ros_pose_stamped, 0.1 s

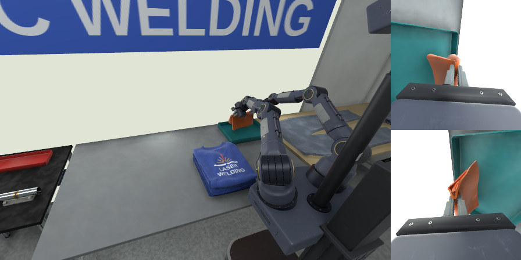R 784 -198 966, 61 30 -73, -77 -1 -64, 7. L 785 -51 965, 64 1 -76, 76 0 64, 7. Base. Camera -304 653 1614, 80 -28 -54, -31 -95 3
right_pose: {position: {x: 0.7840, y: -0.1976, z: 0.9658}, orientation: {x: -0.697, y: 0.618, z: -0.138, w: 0.337}}
right_gripper: {position: 0.0072}
left_pose: {position: {x: 0.7847, y: -0.0505, z: 0.9649}, orientation: {x: 0.662, y: 0.666, z: 0.244, w: 0.241}}
left_gripper: {position: 0.0073}
base: {forward: 0.0000, left: 0.0000, turn_left: 0.000}

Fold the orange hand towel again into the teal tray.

right_pose: {position: {x: 0.7918, y: -0.1977, z: 0.9602}, orientation: {x: -0.694, y: 0.613, z: -0.148, w: 0.347}}
right_gripper: {position: 0.0042}
left_pose: {position: {x: 0.7939, y: -0.0504, z: 0.9595}, orientation: {x: 0.659, y: 0.663, z: 0.254, w: 0.251}}
left_gripper: {position: 0.0051}
base: {forward: 0.0002, left: 0.0000, turn_left: 0.000}
